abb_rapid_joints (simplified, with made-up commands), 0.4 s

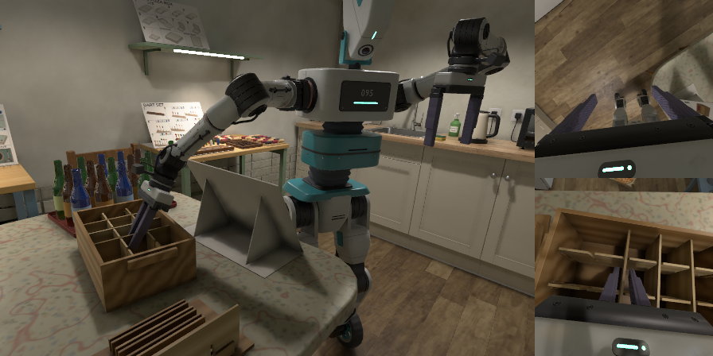R joints 94 42 125 101 135 48 -95, 125 -741 816, 14 -49 -86, -97 -26 0, 22. L joints 116 17 -94 87 -65 95 -109, 439 37 1129, 0 0 -100, 0 -100 0, 128. Torso joints 397. Base. Camera 994 -726 1250, -87 39 -28, 40 92 4
T_ROB_R: MoveAbsJ [93.8,41.9,125.4,101.4,134.7,48.2,-95.1], v10, fine, tool0;
T_ROB_R: g_MoveTo 22.3;
T_ROB_L: MoveAbsJ [116.3,16.9,-94.3,87.2,-65.1,94.7,-109.5], v10, fine, tool0;
T_ROB_L: g_MoveTo 128.0;
Set_torso [397.3];
Set_base [0.0,0.0,0.0];

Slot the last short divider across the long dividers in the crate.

T_ROB_R: MoveAbsJ [103.8,33.5,114.4,107.9,125.5,48.4,-87.1], v200, fine, tool0;
Set_base [-0.2,0.0,0.0];
